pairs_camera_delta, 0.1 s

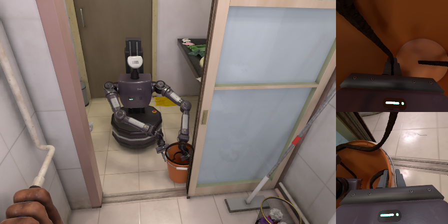R -8 391 1761, 34 94 -10, -91 31 -27, 20. L 193 456 1891, 35 85 39, -91 41 -7, 4. Camera 1556, 4 -83 -56

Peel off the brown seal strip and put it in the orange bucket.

R: position x=+1 y=+0 z=+0 rotation rx=-0.1 ry=+0.2 rz=+0.0 grip=-5 | L: position x=-1 y=+1 z=+3 rotation rx=+0.3 ry=-0.3 rz=+0.4 grip=+30
